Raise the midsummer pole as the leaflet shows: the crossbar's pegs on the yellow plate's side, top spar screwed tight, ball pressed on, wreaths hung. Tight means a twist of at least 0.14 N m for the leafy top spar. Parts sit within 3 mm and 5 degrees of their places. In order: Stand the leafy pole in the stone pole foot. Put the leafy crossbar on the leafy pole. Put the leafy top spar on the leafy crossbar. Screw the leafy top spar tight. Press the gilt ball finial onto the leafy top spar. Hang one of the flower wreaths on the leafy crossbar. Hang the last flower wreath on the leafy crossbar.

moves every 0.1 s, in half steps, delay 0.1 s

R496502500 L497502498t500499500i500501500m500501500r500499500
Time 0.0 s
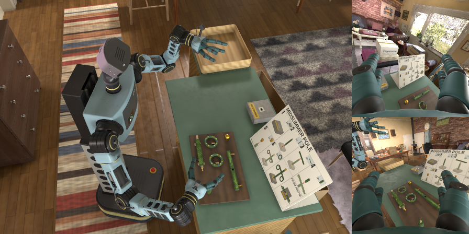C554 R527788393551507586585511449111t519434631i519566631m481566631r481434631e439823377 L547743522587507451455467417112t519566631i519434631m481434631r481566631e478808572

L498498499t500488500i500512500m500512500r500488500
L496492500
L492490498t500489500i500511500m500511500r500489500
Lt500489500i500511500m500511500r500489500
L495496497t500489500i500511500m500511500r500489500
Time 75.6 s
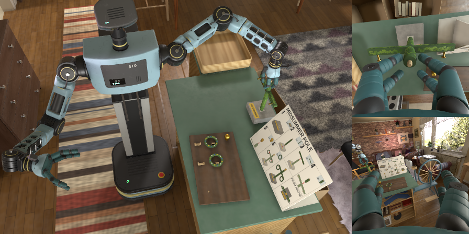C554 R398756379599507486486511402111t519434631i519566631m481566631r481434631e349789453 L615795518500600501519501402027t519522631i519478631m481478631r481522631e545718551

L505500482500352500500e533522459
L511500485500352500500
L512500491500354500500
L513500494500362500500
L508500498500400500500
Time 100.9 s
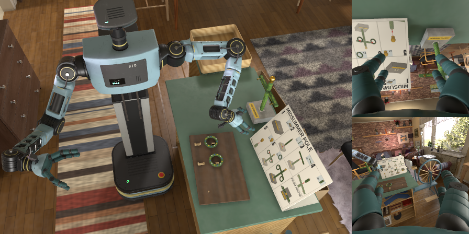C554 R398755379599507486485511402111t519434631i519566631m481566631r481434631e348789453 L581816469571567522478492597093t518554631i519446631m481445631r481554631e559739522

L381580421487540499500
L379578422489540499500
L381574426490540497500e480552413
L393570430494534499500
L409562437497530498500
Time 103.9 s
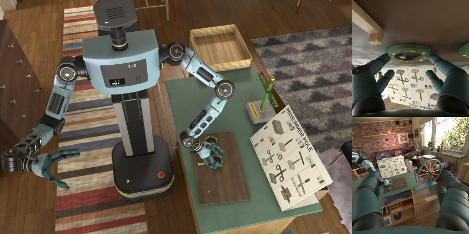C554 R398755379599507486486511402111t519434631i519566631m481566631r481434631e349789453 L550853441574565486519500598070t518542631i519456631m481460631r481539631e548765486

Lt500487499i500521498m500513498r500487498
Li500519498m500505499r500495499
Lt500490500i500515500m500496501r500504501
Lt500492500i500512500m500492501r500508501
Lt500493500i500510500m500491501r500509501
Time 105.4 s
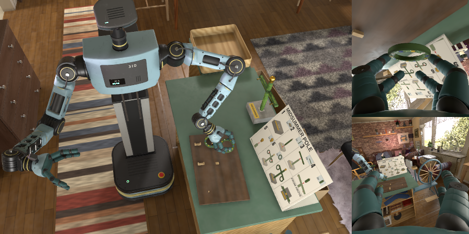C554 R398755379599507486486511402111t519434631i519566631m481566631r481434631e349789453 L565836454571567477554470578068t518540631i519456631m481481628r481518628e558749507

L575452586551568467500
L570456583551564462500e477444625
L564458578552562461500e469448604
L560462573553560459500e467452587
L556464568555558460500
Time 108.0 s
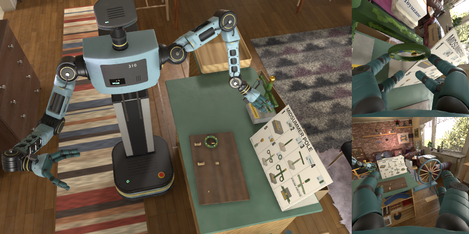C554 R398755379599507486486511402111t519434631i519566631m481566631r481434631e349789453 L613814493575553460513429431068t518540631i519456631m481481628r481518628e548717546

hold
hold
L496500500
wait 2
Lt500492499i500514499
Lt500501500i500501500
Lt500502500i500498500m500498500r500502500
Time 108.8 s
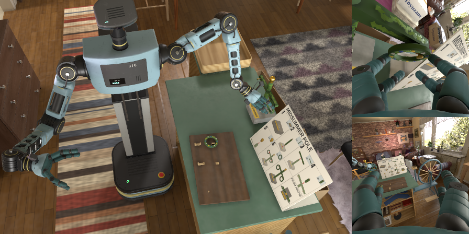C554 R398755379599507486486511402111t519434631i519566631m481566631r481434631e349789453 L615817493575553460513429430069t518541631i519456631m481481628r481518628e549719545

Lt500504500i500496500m500495500r500505500
Lt500509500i500490500m500482502r500518502
Lt500514500i500485500m500473503r500528503
Lt500507500i500491500m500475502r500526502
Lt500501500i500499500m500483501r500518501
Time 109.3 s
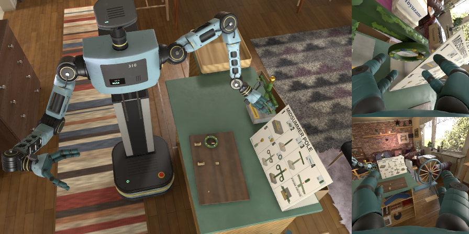C554 R398755379599507486486511402111t519434631i519566631m481566631r481434631e349789453 L614817493575553460513429430092t518553631i519444631m481462631r481537631e549719545

Lt500497500i500507500
Lm500496500r500504500
L484490507t500503500i500501500m500494500r500506500
L462476518i500498500
L437480506497498514500
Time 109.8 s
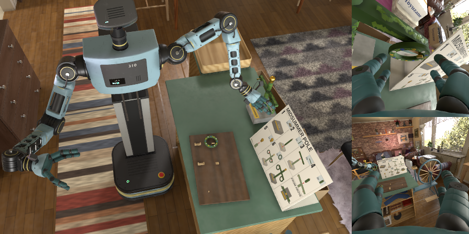C554 R398755379599507486486511402111t519434631i519566631m481566631r481434631e349789453 L614816494575553460513429430089t518553631i519448631m481449631r481551631e548719546

L417504472490498534500
L403532436482498556500
L394552415479500573500r500501500
L388556414479502582500
L382552424482506589500
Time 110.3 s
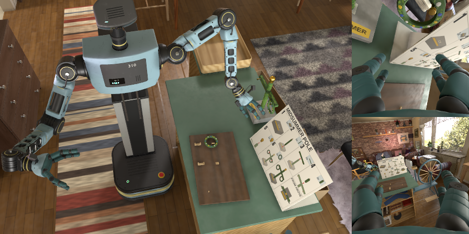C554 R397755379599507486486511402111t519434631i519566631m481566631r481434631e349789453 L596820485555571455537432437093t518555631i519446631m481446631r481554631e547714546

L376546439483510591500
L372542455486512593500
L369542467488514594500
L369544476491514594500
L374546484492512587500
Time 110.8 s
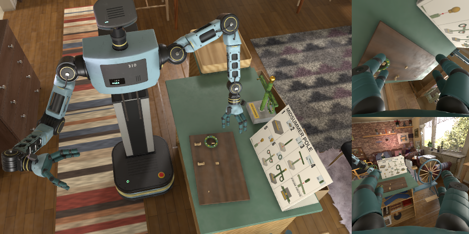C554 R397755379599507486486511402111t519434631i519566631m481566631r481434631e349789453 L569831474499584445570461440093t518555631i519446631m481446631r481555631e550718542

L383548491494512579500
L402550495495510566500
L424550496496508551500
L447542495497506533500
L471526498499504518500
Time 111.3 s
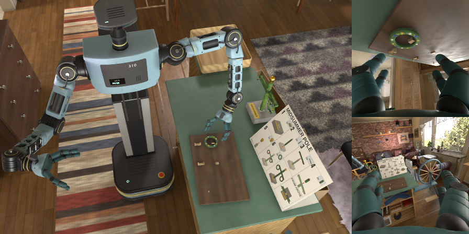C554 R398755379599507486486511402111t519434631i519566631m481566631r481434631e349789453 L547841472455570444576496435093t518555631i519446631m481446631r481555631e555732536

hold
hold
hold
hold
hold
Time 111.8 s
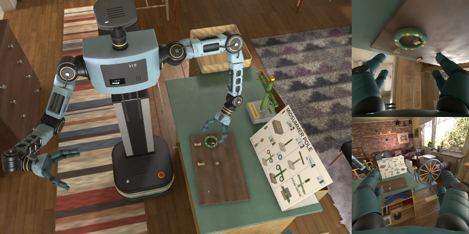C554 R397755379599507486486511402111t519434631i519566631m481566631r481434631e349789453 L545844471451567444575500434093t518555631i519446631m481446631r481555631e557736532

L489522496
L481544489
L478556485
L483550486
L489534491
hold
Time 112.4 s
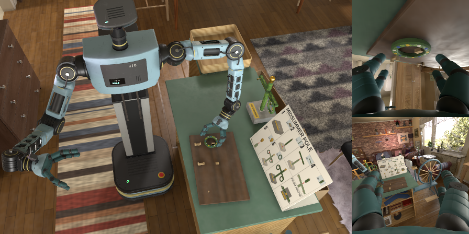C554 R398755379599507486486511402111t519434631i519566631m481566631r481434631e349789453 L543851469451567444575500434093t518555631i519446631m481446631r481555631e558742525

hold
L494500503t500493500i500505500m500505500r500494500
Lt500487500i500511500m500511500r500488500
Lt500487500i500511500m500511500
Lt500495500i500511500m500510500r500490500
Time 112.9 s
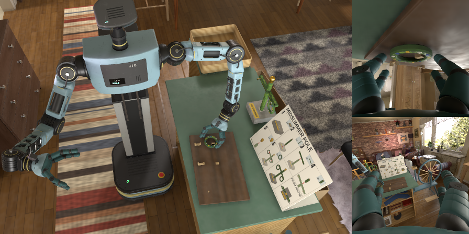C554 R398755379599507486486511402111t519434631i519566631m481566631r481434631e349789453 L542853469451567444575500434087t518551631i519448631m481448631r481552631e559743523

Li500504500m500504500r500496500
Li500505500m500504500r500496500
Lt500496500m500504500r500496500
Lt500490500i500513500m500512499r500488499
Lt500485499i500521498m500519498r500481498
Lt500485499i500522498m500518498r500482498
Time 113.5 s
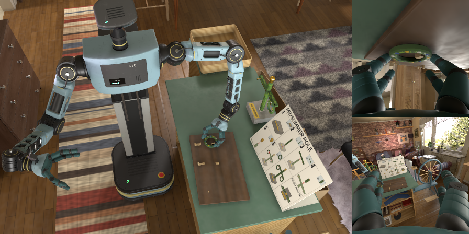C554 R398755379599507486486511402111t519434631i519566631m481566631r481434631e349789453 L542853468451567444575500434070t518543631i519457631m481462631r481538631e559743523

Lt500485499i500521498m500511498r500489498
Lt500488500i500516499m500500499r500499500
Lt500491500i500512499m500493501r500507501
Lt500492500i500510500m500490502r500510502
Lt500493500i500508500m500491502r500509501
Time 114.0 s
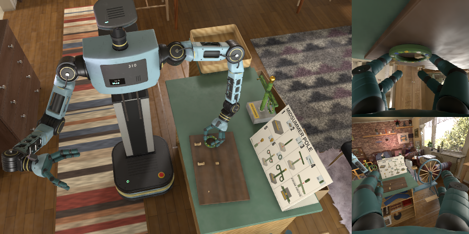C554 R398755379599507486486511402111t519434631i519566631m481566631r481434631e349789453 L542853468451567444575500434068t518542631i519457631m481476629r481523629e559743523

Lt500494500i500506500m500493501r500507501
Lt500495500m500495500r500505500
L496490502t500491500i500511500m500501500r500499500
L497470505503502499500t500486499i500519498m500510498r500490498
L504448521511506501500t500482498i500525497m500517497r500483497
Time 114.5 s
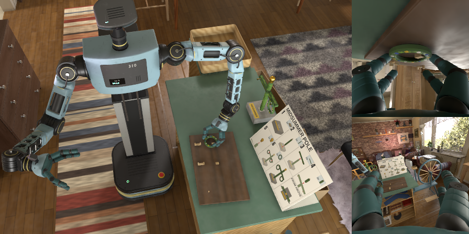C554 R398755379599507486486511402111t519434631i519566631m481566631r481434631e349789453 L542853468451567444575500434069t518543631i519457631m481465631r481534631e559743524

L515434547522514506500
L530432577536522509500r500491498
L546436602550532510500m500503499r500497499
L558442613561542507500
L565448617565548498500
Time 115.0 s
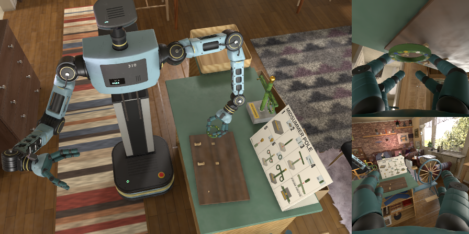C554 R397755380599507486486510402111t519434631i519566631m481566631r481434631e349789453 L546841479443573462567514428068t518541631i519457631m481482628r481518628e556733534

L568452612567554487500
L565456604565558479500
L565456597561562473500
L563458588555564467500
L562458581549564461500
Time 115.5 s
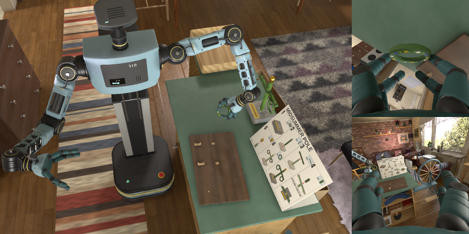C554 R398755379599507486486511402111t519434631i519566631m481566631r481434631e349789453 L559832501445582513544542421068t518541631i519457631m481481628r481518628e556728534

L563460579544564456500
L564460578538564450500
L562458577532564444500
L563458575525562440500e484464516
L565458576518558439500
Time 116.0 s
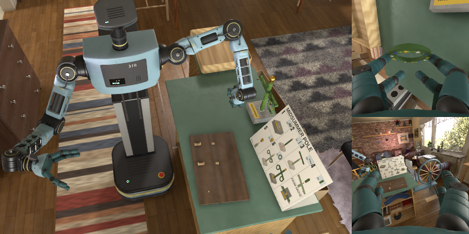C554 R398755379599507486486511402111t519434631i519566631m481566631r481434631e349789453 L576823521493581559522559422068t518541631i519457631m481481628r481518628e554721536

L563462572510552441500
L561466567504546445500
L555476557501538454500
L552486546500530463500
L540494532500520475500
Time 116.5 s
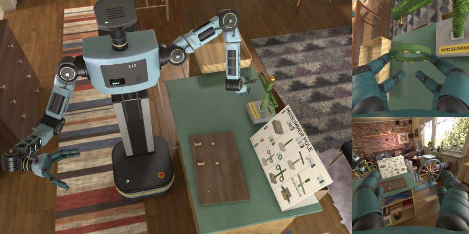C554 R397755379599507486486511402111t519434631i519566631m481566631r481434631e349789453 L591815535546568557518556419068t518541631i519457631m481481628r481518628e548711540

L522498517
hold
L500500504501502498500
hold
hold
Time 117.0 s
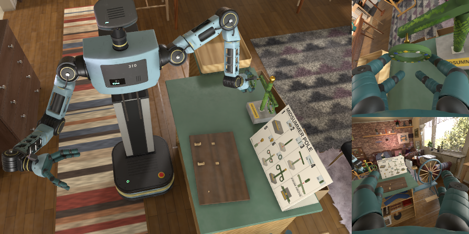C554 R398755379599507486486511402111t519434631i519566631m481566631r481434631e349789453 L597814538558562553516554418068t518541631i519457631m481481628r481518628e548710540

L510502506501500498500
L526504508
L538504510501500498500
L541506509
L530514508
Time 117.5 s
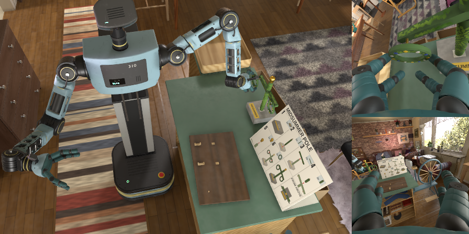C554 R398755379599507486486511402111t519434631i519566631m481566631r481434631e349789453 L601814539558561553516555418068t518541631i519457631m481481628r481518628e549711539

L516522504
L502520504
hold
hold
hold
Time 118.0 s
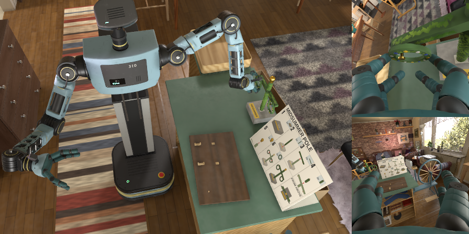C554 R398755379599507486486511402111t519434631i519566631m481566631r481434631e349789453 L606818540559561553516555418068t518541631i519457631m481481628r481518628e550713538

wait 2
Lt500492499i500513499
Lt500499500i500499500
Lt500502500i500498500m500498500r500502500
Lt500504500i500496500m500495500r500505500
Lt500511500i500491500m500482502r500518502
Lt500515500i500486500m500472503r500528503
Lt500508500i500492500m500475502r500526502
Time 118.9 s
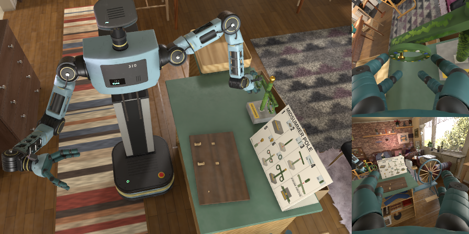C554 R398755379599507486486511402111t519434631i519566631m481566631r481434631e349789453 L606818540559561553516555418082t518549631i519450631m481472629r481527629e550713538

Lt500499500i500499500m500483501r500518501
Li500506500m500491500r500509500
Li500505500
L489494496t500506500i500496500m500490500r500510500
L475480483
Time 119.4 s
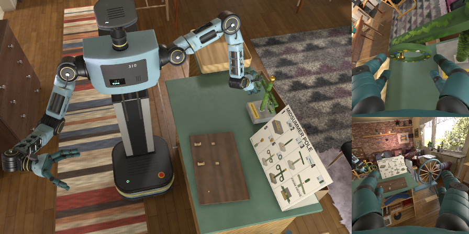C554 R398755379599507486486511402111t519434631i519566631m481566631r481434631e349789453 L606818540559561553516555418086t518551631i519448631m481450631r481549631e550713538

L448478478e498500508
L417486480
L399502488
L394514497
L403520500
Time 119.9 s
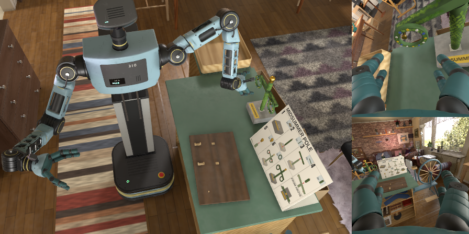C554 R397755379599507486486511402111t519434631i519566631m481566631r481434631e349789453 L592815536559561552516555418099t518557631i519442631m481442631r481558631e549711539

L416520503
L436516503
L462508502500500500500
hold
hold
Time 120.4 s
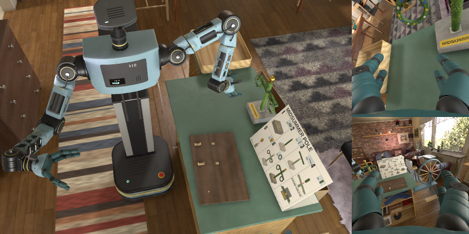C554 R398755379599507486486511402111t519434631i519566631m481566631r481434631e349789453 L579818536559561552516555418099t518557631i519442631m481442631r481558631e551714538

hold
hold
hold
hold
hold
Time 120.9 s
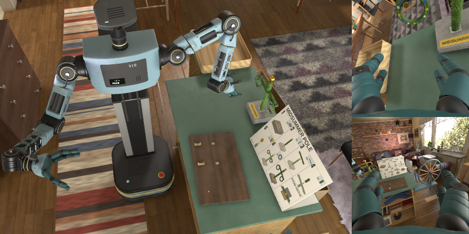C554 R398755379599507486486511402111t519434631i519566631m481566631r481434631e349789453 L579818536559561552516555418099t518557631i519442631m481442631r481558631e551714538

hold
hold
hold
hold
hold
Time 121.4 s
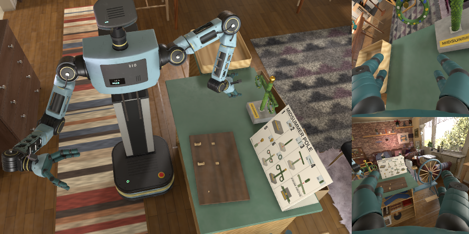C554 R398755379599507486486511402111t519434631i519566631m481566631r481434631e349789453 L579818536559561552516555418099t518557631i519442631m481442631r481558631e551714538

done
